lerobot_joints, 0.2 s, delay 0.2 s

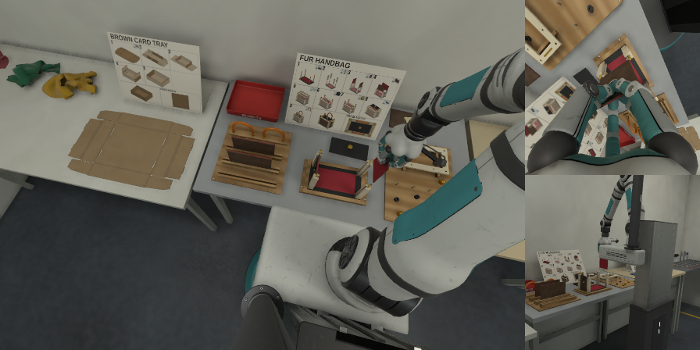R joints 15 13 132 -2 35 -105, 431 -106 257, 0 -2 -100, -2 100 -2, 7, tips 0 -7 145, 11 -4 149, 8 11 146, -7 11 146, -11 -5 147. Torso joints 874. Base. Camera -2 200 938, 38 9 -92, 24 -97 0
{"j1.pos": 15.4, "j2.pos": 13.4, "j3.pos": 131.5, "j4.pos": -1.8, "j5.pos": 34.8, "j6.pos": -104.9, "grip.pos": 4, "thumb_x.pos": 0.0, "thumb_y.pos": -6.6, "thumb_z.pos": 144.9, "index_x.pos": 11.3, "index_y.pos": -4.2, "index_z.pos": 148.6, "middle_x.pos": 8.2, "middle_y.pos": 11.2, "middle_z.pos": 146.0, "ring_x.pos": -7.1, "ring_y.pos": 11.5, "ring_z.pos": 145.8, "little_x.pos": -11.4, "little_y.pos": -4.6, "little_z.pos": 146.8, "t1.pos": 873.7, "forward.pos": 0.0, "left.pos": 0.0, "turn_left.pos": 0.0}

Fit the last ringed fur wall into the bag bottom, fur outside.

{"j1.pos": 15.6, "j2.pos": 16.3, "j3.pos": 132.3, "j4.pos": -1.2, "j5.pos": 30.3, "j6.pos": -105.0, "grip.pos": 0, "thumb_x.pos": 2.0, "thumb_y.pos": 8.5, "thumb_z.pos": 134.3, "index_x.pos": -7.7, "index_y.pos": 1.9, "index_z.pos": 136.7, "middle_x.pos": -1.0, "middle_y.pos": -6.6, "middle_z.pos": 134.0, "ring_x.pos": 0.9, "ring_y.pos": -4.4, "ring_z.pos": 134.9, "little_x.pos": 10.4, "little_y.pos": 2.6, "little_z.pos": 131.9, "t1.pos": 873.7, "forward.pos": 0.0, "left.pos": 0.0, "turn_left.pos": 0.0}
